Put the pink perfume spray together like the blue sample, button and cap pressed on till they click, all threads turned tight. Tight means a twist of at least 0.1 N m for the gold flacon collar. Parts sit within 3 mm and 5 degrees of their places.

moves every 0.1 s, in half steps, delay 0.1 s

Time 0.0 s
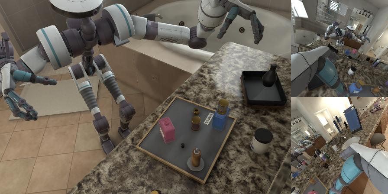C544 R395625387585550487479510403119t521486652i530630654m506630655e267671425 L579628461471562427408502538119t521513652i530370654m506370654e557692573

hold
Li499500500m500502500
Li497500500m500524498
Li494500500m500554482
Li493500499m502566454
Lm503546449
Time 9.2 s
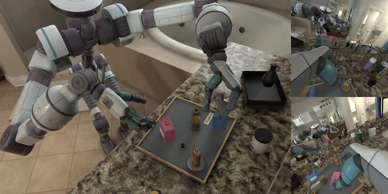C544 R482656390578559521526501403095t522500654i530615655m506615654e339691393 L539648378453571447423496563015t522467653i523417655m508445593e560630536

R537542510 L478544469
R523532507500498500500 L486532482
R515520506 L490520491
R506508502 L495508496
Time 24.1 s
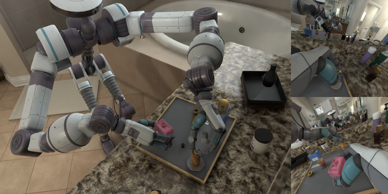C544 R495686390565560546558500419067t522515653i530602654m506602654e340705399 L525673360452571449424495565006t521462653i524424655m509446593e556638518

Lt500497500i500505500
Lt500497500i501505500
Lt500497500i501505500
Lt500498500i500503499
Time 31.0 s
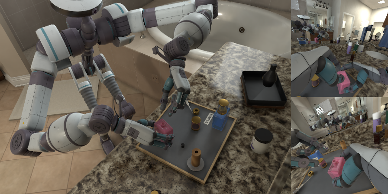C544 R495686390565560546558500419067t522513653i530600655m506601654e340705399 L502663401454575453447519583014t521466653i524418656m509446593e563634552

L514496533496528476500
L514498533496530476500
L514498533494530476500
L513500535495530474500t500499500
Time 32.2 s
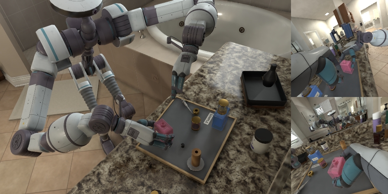C544 R495686390565560546558500419067t522513653i530600655m506601654e340706399 L511664423477591466521538590013t521465653i523418655m509446593e563636572

L514508533497530474500e498506514
L514510533497530474500e499506518
L514510533497530474500e499504518
L514514533497528474500
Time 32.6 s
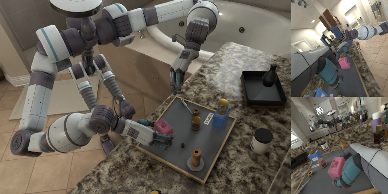C544 R495686390565560546558500419067t522513653i530600655m506601654e340706399 L514665430488594467546535582013t521465653i523418655m509446593e563638576

L514514531497528474500
L514516531497530474500
L514516531496530476500
L515520529496528476500
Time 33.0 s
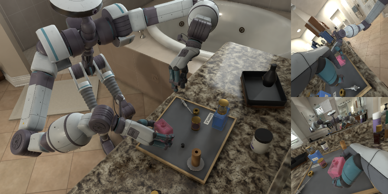C544 R495686390565560546558500419067t522513653i530600655m506601654e340705399 L517668437499594465567526569013t521465653i523418655m509446593e562639580

L513522529497528474500
L512526524497528474500
L512528522497528474500
L514532518497528474500
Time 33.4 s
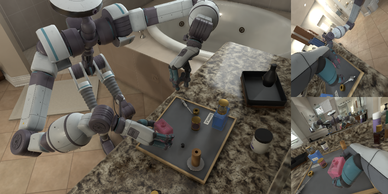C544 R495686390565560546558500419067t522513653i530600655m506601654e340705399 L520673443509592461583514553013t521465653i523418655m509446593e562641582

L513534514497530474500e499502502
L510538507497524481500e500500500
Rt500519498i501490499m500495499 L508538500499514487500
L505530495
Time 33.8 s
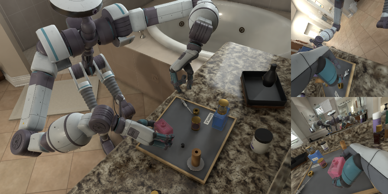C544 R495686390565560546558500419067t522513653i530600655m506601654e340705399 L523680445516588456594500535013t521465653i523418655m509446593e562642583

L503516497
hold
R500500500
hold
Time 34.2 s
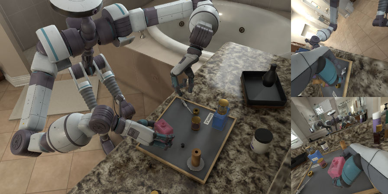C544 R495686390565560546558500419067t522514653i531601655m506601654e340705399 L524684445517588456594498533013t521465653i523418655m509446593e562643582

L497502497500496500500
L491508493500492500500
L484518489500484500500
L477526485500476500500
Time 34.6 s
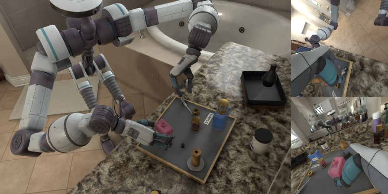C544 R495686390565560546558500419067t522514653i531601655m506601654e340705399 L523685444519588457593498537013t521465653i523418655m509446593e562643582

L477528485498474499500
L487526488498482499500
L496524493
L502522494500498500500
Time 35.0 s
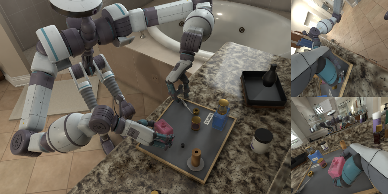C544 R495686390565560546558500419067t522514653i531601655m506602654e340705399 L519690442525588460586498551013t521465653i523418655m509446593e563644581

L503516497
L502510499
L502508499
hold
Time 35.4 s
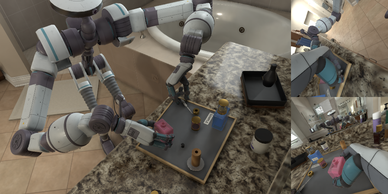C544 R495686390565560546558500419067t521514653i531601654m506602654e340705399 L520693441526588460586498551013t521466653i523418655m509446593e563644580

Rt502519499i499488499m500493499
hold
Lt501499501
L499506498500500500500t500501500i500503500
L497506495501500496500i501504500
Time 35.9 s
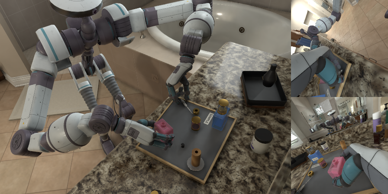C544 R495686390565560546558500419067t522514653i530601654m506601654e340705399 L520693441526588460586498551014t521466653i523418655m509446593e563644580

L497504495504500495500i501504500
L499504496i501505500
hold
Li500506500
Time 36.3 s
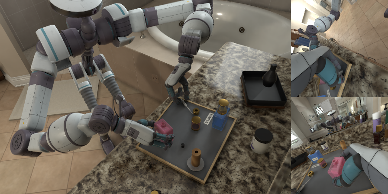C544 R495686390565560546558500419067t522514653i530601654m506601654e340705399 L519693440528588461586495551014t521468653i524422655m509446593e563644578

Li500507500
Li501507499
Li501509499
Li501509499
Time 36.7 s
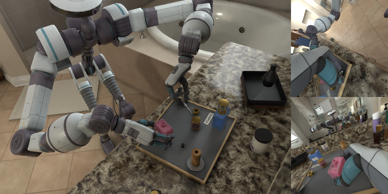C544 R495686390565560546558500419067t522514653i530601654m506601654e340705399 L519692440528588461586495551013t521468653i524425656m509446593e563644578

Li501507499
Lt501497499i501505498
Lt501493499i501507497m500500498
L501502498i500502498
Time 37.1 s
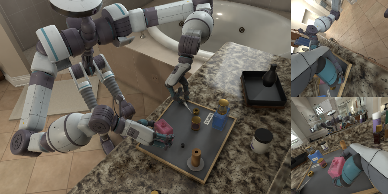C544 R495686390565560546558500419067t522514653i530601654m506601654e340705399 L519693441528588461586495551007t521467653i525434655m509446593e563644578

L499496498500502500500t501495500i499495501m500500499e501492498
L497496497t500497500i498487501m500500501e501490498
L493496494t500497500i498487501m500500502
L491500495
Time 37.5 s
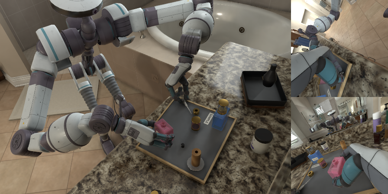C544 R495686390565560546558500419067t522514653i530601654m506601654e340705399 L519692440529588461586494551006t521464653i524430654m509446592e563642578

L491498495
L493500496499500502500
L497502497496498507500
Rt500519498 L498504499495498511500
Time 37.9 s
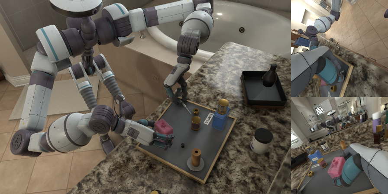C544 R495686390565560546558500419067t522514653i530601654m506601654e340705399 L517692439528588461586495551009t521463653i523422655m509446593e563642576

L499506502494498515500
L500504500493500510500
L502502501496500505500
hold
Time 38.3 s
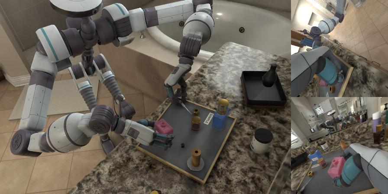C544 R495686390565560546558500419067t522514653i530601654m506601654e340705399 L517693439521588458585504552009t521463653i523422655m509446593e563645579

hold
hold
hold
hold
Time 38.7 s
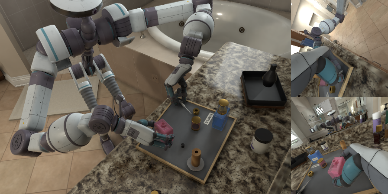C544 R495686390565560546558500419067t522514653i530601654m506601654e340705399 L517693439521588458585505552009t521463653i523422655m509446593e563645580

hold
hold
hold
hold
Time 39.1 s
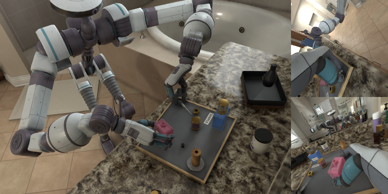C544 R495686390565560546558500419067t522514653i530601654m506601654e340705399 L517693439521588458585505552009t521463653i523422655m509446593e563645580

L499504502487498494500
L499506504475496487500
L498508508468496481500
L498508506470498481500
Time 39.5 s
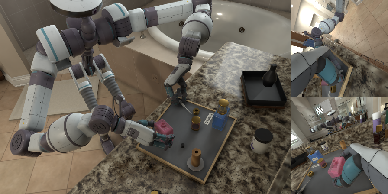C544 R495686390565560546558500419067t522514653i530601654m506601654e340705399 L517693439525584451585505553009t521462653i523422655m509446593e562646583

L497506503480500488500
hold
hold
hold
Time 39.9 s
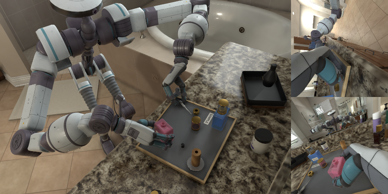C544 R495686390565560546558500419067t522514653i530601654m506601654e340705399 L517693440533573440585505553009t521462653i523422655m509446593e561648589

L500500500t501497500i500502500
Lt501495500i501504500
Li500504500
Lt500496500i500504500
Lt500496500i500504500
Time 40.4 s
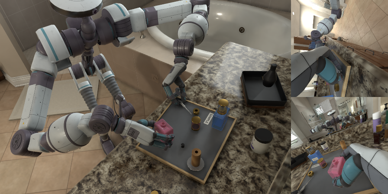C544 R495686390565560546558500419067t522514653i530601654m506601654e340705399 L517693440533573440585505553004t521459653i524425655m509446593e561648589

L500500500t500496500i500504500
Lt501500500i500501500
Lt501497499i501503499m500500498
Lt501493498i501507498m500501496
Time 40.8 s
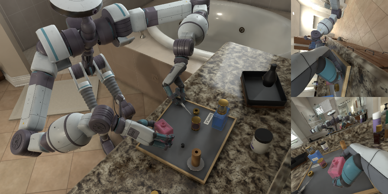C544 R495686390565560546558500419067t522514653i530601654m506601654e340705399 L517693440533573440585505553000t521457653i524427655m509446593e561648589

Lt501491497i501508497
Lm500500496
Lt501491497i502508497m500500496
Lt501491498m500500496
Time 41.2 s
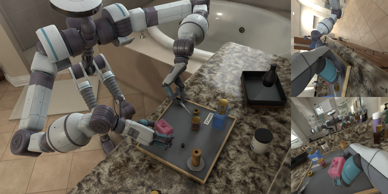C544 R495686390565560546558500419067t522514653i530601654m506601654e340705399 L517693440533573440585505553000t521456653i524428654m509446589e561648589

L500496500i501508498m500500496
L500492500
L500486500m500500496
L500480500
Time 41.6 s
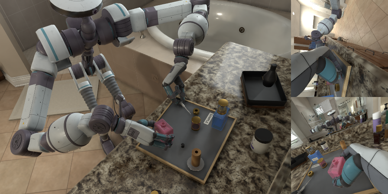C544 R495686390565560546558500419067t522514653i530601654m506601654e340705399 L517693440533573440585505553000t521455653i524428655m509446584e561648589

L500474500m500500497
L500466500499498502500m500499498
L499454498500496506500e501482498
L499444496503492511500
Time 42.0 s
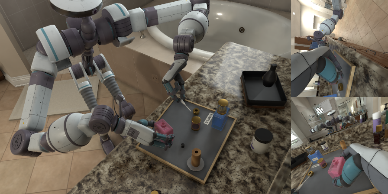C544 R495686390565560546558500419067t522514653i530601654m506601654e340705399 L517687440533573440585506553000t521456653i524428655m509446580e561647589

L500440492505484518500
L499448489507478527500
L497452487506476529500
L497454487506476529500
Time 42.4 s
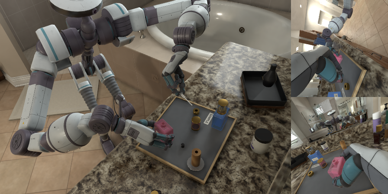C544 R495686390565560546558500419067t522514653i530601654m506601654e340705399 L516676439529579446578514562000t521456653i524428655m509445580e561643588

L498452485506476529500
L497454482508476531500e502478480
L495458480508476531500
L496458476506474529500
